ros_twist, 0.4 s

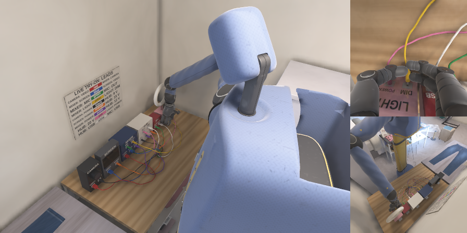R 503 -899 35, 6 -14 -99, 30 95 -11, 0, tips 0 -13 159, 15 4 160, -15 12 161. Base. Camera 96 514 1234, 19 -76 -61, -96 -28 4

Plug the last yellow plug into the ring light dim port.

twist: {linear: {x: 0.017, y: -0.003, z: 0.000}, angular: {x: 0.00, y: 0.00, z: 0.00}}
gripper: {position: 0.000}
thumb: {thumb_x: 0.000, thumb_y: 0.006, thumb_z: -0.004}
index: {index_x: 0.000, index_y: -0.005, index_z: -0.004}
middle: {middle_x: 0.000, middle_y: -0.005, middle_z: -0.003}
cmd_vel: {linear: {x: 0.000, y: 0.000}, angular: {z: 0.000}}
